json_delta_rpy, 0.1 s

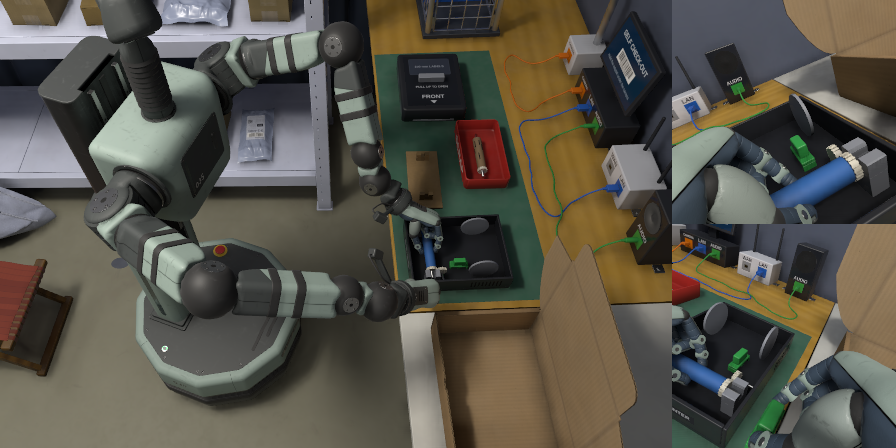R 625 -64 888, -22 48 -85, 92 39 -1, 15, tips 13 20 105, 13 58 106, 5 38 53, -9 36 47. L 618 72 824, 34 -43 -84, -91 -39 -17, 9, tips 13 -23 104, 13 -52 105, 6 -38 53, -8 -36 47. Base. Camera 696 -671 1995, -21 52 -83, 93 36 -2

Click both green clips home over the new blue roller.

{"right": {"grip": 0.00}, "left": {"grip": 0.00, "thumb": {"thumb_x": -1.0, "thumb_y": 7.0, "thumb_z": 2.0}, "index": {"index_x": -2.0, "index_y": -6.0, "index_z": 2.0}}}
